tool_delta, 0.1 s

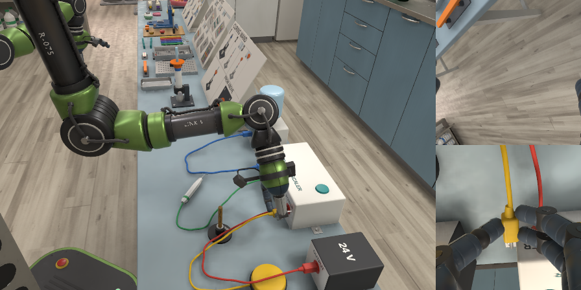R 141 578 545, 17 98 3, -18 1 98, 9, tips 0 -12 144, 12 15 146, -12 15 146. L -482 515 1294, 21 83 52, -40 56 -73, 126, tips 0 75 145, 12 -74 147, -12 -74 147. Base. Camera 664, 1 58 81, 100 -1 0

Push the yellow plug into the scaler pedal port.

R502546498499501498491t500524487i500477490m500479491 L500500500 B500500500
